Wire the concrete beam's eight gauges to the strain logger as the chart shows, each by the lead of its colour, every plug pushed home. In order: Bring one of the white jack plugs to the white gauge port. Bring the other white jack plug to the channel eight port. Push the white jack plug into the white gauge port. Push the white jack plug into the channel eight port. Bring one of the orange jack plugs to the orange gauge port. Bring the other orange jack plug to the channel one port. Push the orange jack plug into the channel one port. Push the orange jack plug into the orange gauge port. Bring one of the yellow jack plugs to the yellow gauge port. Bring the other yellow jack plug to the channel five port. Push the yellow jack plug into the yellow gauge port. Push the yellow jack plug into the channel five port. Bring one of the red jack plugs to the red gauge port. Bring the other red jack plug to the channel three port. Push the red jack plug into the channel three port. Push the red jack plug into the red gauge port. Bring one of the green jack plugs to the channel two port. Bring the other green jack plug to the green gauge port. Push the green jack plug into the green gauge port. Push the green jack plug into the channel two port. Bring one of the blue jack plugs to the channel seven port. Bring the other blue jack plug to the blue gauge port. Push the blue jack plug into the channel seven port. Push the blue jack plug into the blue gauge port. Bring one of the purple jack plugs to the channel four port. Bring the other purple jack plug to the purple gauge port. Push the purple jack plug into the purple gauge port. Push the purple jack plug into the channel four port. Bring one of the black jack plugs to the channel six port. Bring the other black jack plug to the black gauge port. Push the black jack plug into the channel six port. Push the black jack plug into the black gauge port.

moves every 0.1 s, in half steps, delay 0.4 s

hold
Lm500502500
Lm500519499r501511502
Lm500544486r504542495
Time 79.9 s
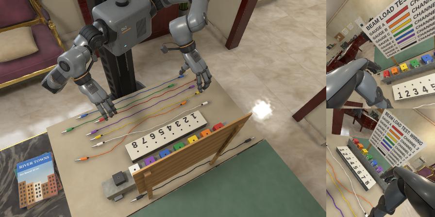C559 R448693369500600501571500430096t517487622i529606624m506607625r482607621e377711413 L541674389500600500429500571096t517513622i529394623m506393625r482393621e549639492

Li500501500m500555464r505563468
Lm500541458r504551450
Lm500518469r501523457
hold
Lm500501494r500501493
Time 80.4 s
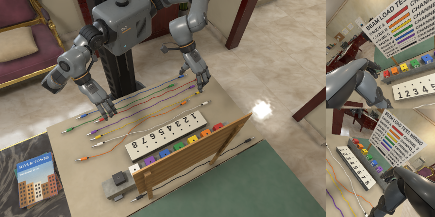C559 R448693369500600501571500430096t517487622i529606624m506607625r482607621e377711413 L541674389500600500429500571085t517513622i529394624m506427617r485423620e549639492

Lm500500496r500500495
Rm500498500 Lr500499496
Rm500481499r501490501
Rm500456486r504458495
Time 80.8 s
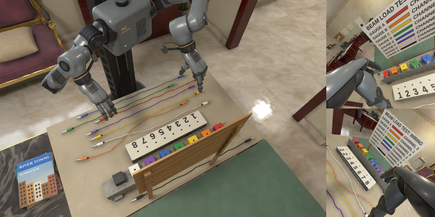C559 R448693369500600501571500430096t517487622i529606624m506607625r482607621e377711413 L541674389500600500429500571071t517513622i529395624m506456578r487461571e549639492

Ri500499500m500445464r505437468
Rm500459458r504449449
Rm500482469r501478455
Rr500497477
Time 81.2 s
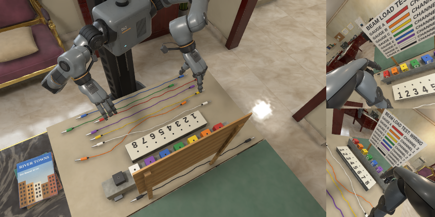C559 R448693369500600501571500430091t517487622i529606624m506584622r484590622e377711413 L541674389500600500429500571071t517513622i529395624m506456575r487460567e549639492

Rm500499494r500500492
Rm500500496
B500500495
B500500481
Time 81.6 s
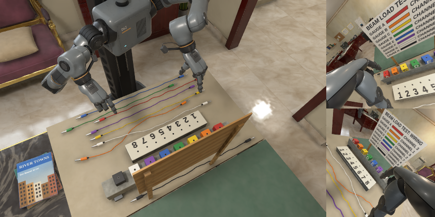C559 R448693369500600501571500430071t517487622i529605624m506544580r487540572e377711413 L541674389500600500429500571071t517513622i529395624m506456575r487460567e549639492

R497500500 B500500462
L494500498 B500500446
B500500438
R494500500 L493498499 B500500435
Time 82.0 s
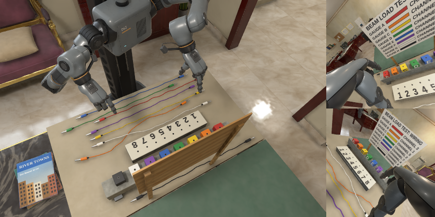C559 R446693369500600500570500429071t517487622i529605624m506544575r487540567e376711414 L539674388500600500431500572071t517513622i529395624m506456575r487460567e549639490

B500500439
B500500450
L504500501 B500500466
R506500500 B500500483
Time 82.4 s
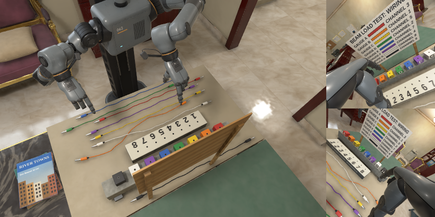C559 R420693372500600501556500417071t517487622i529605624m506544575r487540567e359712429 L514675374500600500444500583071t517513622i529395624m506456575r487460567e543639473

L507500501 B506500496
R506498500 B519500502
B535500501
B545500500
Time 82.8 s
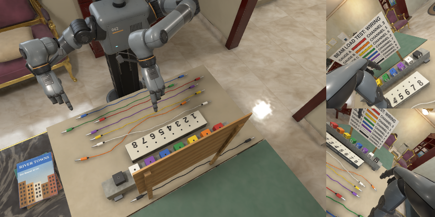C559 R404693377501600500546500411071t517487622i529605624m506544575r487540567e350712440 L498674367500600500454500589071t517513622i529395624m506456575r487460567e538639462

B548500499
B544500499
B533500499
B515500499
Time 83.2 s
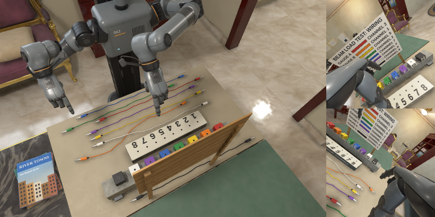C559 R409693368501600500547500412071t517487622i529605624m506544575r487540567e354711433 L503673360500600499454501589071t517513622i529395624m506456575r487460567e542639456

hold
hold
hold
hold
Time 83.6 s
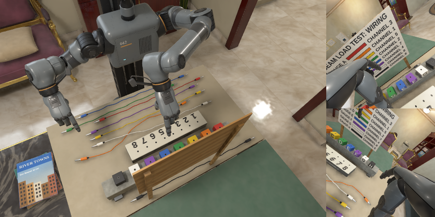C559 R418694351500600501547501412071t517487622i529605624m506544575r487540567e362711416 L512675342500600501454499589071t517513622i529395624m506456575r487460567e550639439

hold
hold
hold
hold
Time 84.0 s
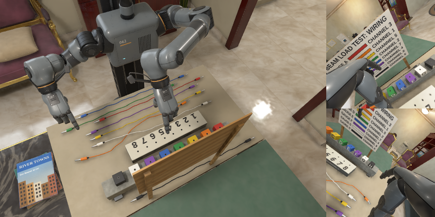C559 R416693353500600500546500411071t517487622i529605624m506544575r487540567e363711416 L510674344500600500454500589071t517513622i529395624m506456575r487460567e550639439

R500500500
Rt500502500i499496501 Lt500498500i499504501
R506504500500498500500t500507502i499488502 L507504507499498501500t500493502i499512502
R509508502501494501500t500512502i499484499e492490506 L514508518496494502500t500488502i499516499
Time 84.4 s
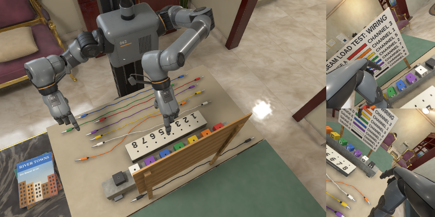C559 R417693353500600500546500411071t517487622i529605624m506544575r487540567e363711416 L511674344500600500454500589071t517513622i529395624m506456575r487460567e550639439

R514512505501488501500t500514501i499487496e485482514 L522512530493488505500t500486501i499513496
R517516505504484501500i499489489e483478517 L529516537491482508500i499511489
R519520503504480501500i499489486e484476515 L532522539488474508500i499511486
R517522502504476501500t500503495i499489489e491484508 L532524539486470509500t500497495i499511489
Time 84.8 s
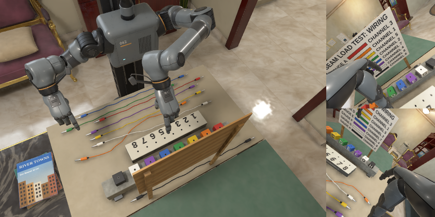C559 R417694353500600501548500412063t517491623i528596625m506544575r487540567e363712416 L512675345500600499453501588063t517509623i528404625m506456575r487460567e551639439

R513522501506474502500t500507490i499490495 L529522534486468509500t500493490i499510495
R511520499507474501500t500511485i499490499 L523522528488468511500t500489485i499510499
R511520499507474501500t500510488i499495500 L520522526487468512500t500490488i499505500
R510520501504476501500t500510493i500496500 L520522526488468511500t500490493i500504500
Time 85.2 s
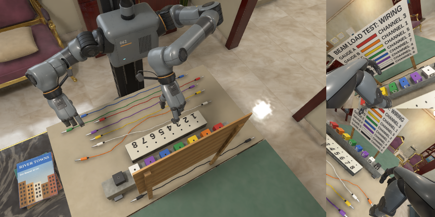C559 R421698354498600503559504419041t517504624i527578612m506544575r487540567e359707419 L518679352495599490440505580041t517496624i527422612m506456575r487460567e560638446

R510520501504474501500t500510498 L521522527489466512500t500490498
R510520501506474502500t500505499 L521522527491466513500t500495499
R510520501506476502500t500503500 L521522527492466512500t500497500
R510520501506476502500t500502500 L520524526492466512500t500498500
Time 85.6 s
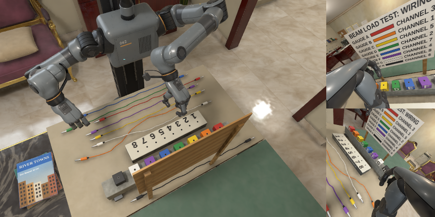C559 R424703354496600508575508434022t517517608i526568609m506544575r487540567e359706418 L523684359490597476420507559022t517483608i526432609m506456575r487460567e567637453

R509520502506474502500t500503500 L520524526494466513500t500497500
R507520501506474502500t500501499i500497499m500500499r500500499 L520524529495466512500t500499499i500503499m500500499
R510520501504474501500t500501500i500500499 L521524527495466512500t500499500i500500499
R510520501504476501500 L520526526497466513500
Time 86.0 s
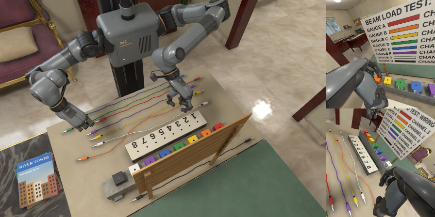C559 R426707354493599511585512449016t517523608i526567609m506544575r487540567e360706416 L527689364489594467408502539016t517477608i526433609m506456575r487460567e569638455

R510520501506474502500i500501500 L520526526499464513500i500499500
R510520501506474502500r500500501 L520526526499464513500
R508522499506476502500 L520526526499466513500
R507522501506476502500 L520526526499466513500m500500501
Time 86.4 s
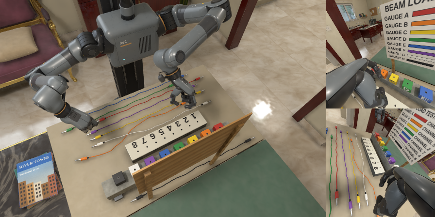C559 R428712354488598513594515469013t517525608i526566608m506544574r487540566e362705413 L532695370489591459401493511013t517475608i526434608m506456574r487460567e572640456

R509520502506474502500 L520526526501464511500e504504501
R510520501506474502500e503480484 L520526526502464510500
R510520501506474502500e499468486 L518526524502466510500
R507520501504474501500e502474486 L520528526504466511500
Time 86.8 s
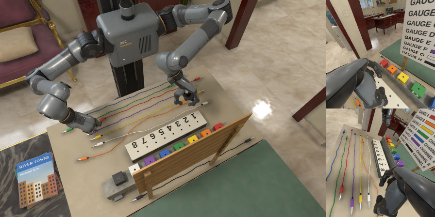C559 R430717355484598515598518489013t517526608i526566608m506544574r487540567e363703409 L537700375491589456403483485013t517474608i526434608m506456575r487460567e574642457

R507520501504476501500 L520526526504464511500
R509520502506476502500e510488482 L521526524505464510500
R510520501506476502500e509476481 L521526524505466510500
R507522501506474502500e512484481 L518528524505464510500
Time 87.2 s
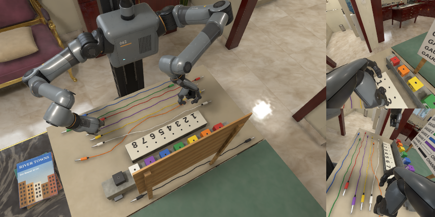C559 R431721355479597515598520507013t517526608i526566608m506544574r487540567e364699407 L541706380496589455410477462013t517474608i526434608m506456575r487460567e575643457

R507522501507474501500e513500482 L520530526506464508500
R509520502506474500500e513496482 L520528523507464507500
R507522501504474501500e514492481 L520528523509464508500
R507520501506476502500e514486481 L517528523507464507500
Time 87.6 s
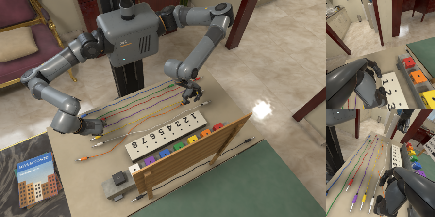C559 R433726355475596515594521527013t517526608i526566608m506544574r487540567e366695403 L545712386501590457426472439013t517474608i526434608m506456575r487460567e577647458

R507520501506476502500e514484481 L518530524509464505500
R507522501506476502500e519490479 L520528523507466504500
R507522501506474502500e517494481 L520530523509464502500
R507522501504474501500e517490481 L518528522509464502500
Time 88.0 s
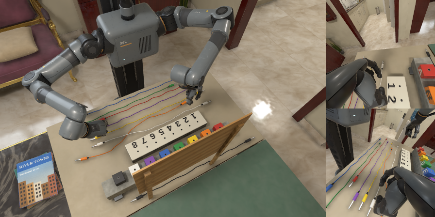C559 R435731355470595513585520548013t517526608i526566608m506544574r487540567e370693397 L550719392507593464451472418013t517474608i526434608m506456575r487460567e579651458

R506522502504474501500e515492484 L517530520510464501500
R506520502506476502500e519496482 L517530520510464501500
R507522501506476502500e522500482 L517530520508466499500
R507522501504474501500e522498482 L517530520508464497500
